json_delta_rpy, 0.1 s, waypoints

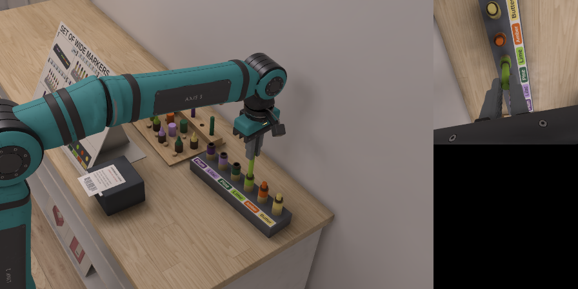R 711 -61 170, 0 0 -100, -100 -8 0, 12. Base. Camera 61 -710 971, 48 59 -65, 80 -60 5

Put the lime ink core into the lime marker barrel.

{"arm": {"position": {"x": -0.1, "y": -0.3, "z": -40.6}, "grip": 0.09}, "base": {"forward": -0.2, "left": 0.0, "turn_left": 0.0}}
